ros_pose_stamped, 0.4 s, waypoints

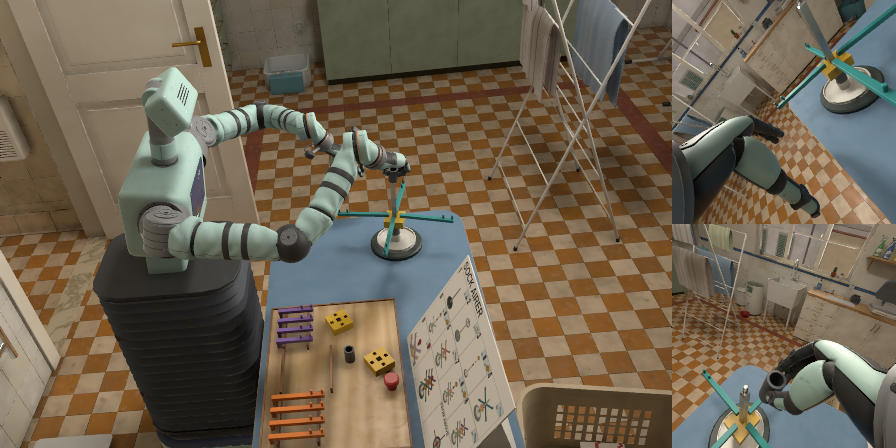R 643 15 294, -2 49 -87, 100 2 -2, 18, tips 13 23 104, 21 55 106, 5 52 105. L 506 243 149, 0 0 -100, -100 0 0, 81, tips 13 10 103, 18 -89 104, 3 -90 105. Base. Camera 556 -1429 1256, -5 79 -61, 99 -2 -10
right_pose: {position: {x: 0.6428, y: 0.0146, z: 0.2935}, orientation: {x: -0.681, y: -0.688, z: -0.170, w: 0.186}}
right_gripper: {position: 0.0180}
right_thumb: {thumb_x: 0.0130, thumb_y: 0.0229, thumb_z: 0.1042}
right_index: {index_x: 0.0206, index_y: 0.0546, index_z: 0.1055}
right_middle: {middle_x: 0.0053, middle_y: 0.0523, middle_z: 0.1049}
left_pose: {position: {x: 0.5057, y: 0.2427, z: 0.1494}, orientation: {x: 0.708, y: -0.707, z: -0.001, w: 0.001}}
left_gripper: {position: 0.0806}
left_thumb: {thumb_x: 0.0127, thumb_y: 0.0103, thumb_z: 0.1033}
left_index: {index_x: 0.0178, index_y: -0.0890, index_z: 0.1043}
left_middle: {middle_x: 0.0035, middle_y: -0.0895, middle_z: 0.1053}
base: {forward: 0.0000, left: 0.0000, turn_left: 0.000}

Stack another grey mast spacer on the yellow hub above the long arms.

right_pose: {position: {x: 0.6470, y: 0.0461, z: 0.2925}, orientation: {x: -0.680, y: -0.688, z: -0.174, w: 0.183}}
right_gripper: {position: 0.0033}
right_thumb: {thumb_x: 0.0154, thumb_y: 0.0373, thumb_z: 0.1002}
right_index: {index_x: 0.0189, index_y: 0.0443, index_z: 0.1024}
right_middle: {middle_x: 0.0051, middle_y: 0.0474, middle_z: 0.1030}
left_pose: {position: {x: 0.5057, y: 0.2415, z: 0.1498}, orientation: {x: 0.707, y: -0.707, z: 0.000, w: 0.002}}
base: {forward: 0.0000, left: -0.0001, turn_left: -0.001}
